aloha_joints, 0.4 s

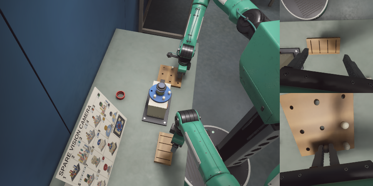R joints 37 85 -92 130 44 -55 -94, 265 -398 34, 1 0 -100, -42 -91 0, 14. L joints 91 27 -111 117 -100 71 -125, 452 61 177, 1 0 -100, 60 80 0, 90. Torso joints 802. Base. Camera 724 383 1115, -14 -54 -83, -98 21 3
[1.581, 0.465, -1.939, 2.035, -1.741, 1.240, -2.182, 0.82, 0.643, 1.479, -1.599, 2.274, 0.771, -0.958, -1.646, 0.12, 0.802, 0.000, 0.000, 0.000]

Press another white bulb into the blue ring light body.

[1.581, 0.465, -1.940, 2.036, -1.742, 1.240, -2.182, 0.82, 0.654, 1.500, -1.587, 2.301, 0.790, -0.974, -1.654, 0.00, 0.802, 0.000, 0.000, 0.000]
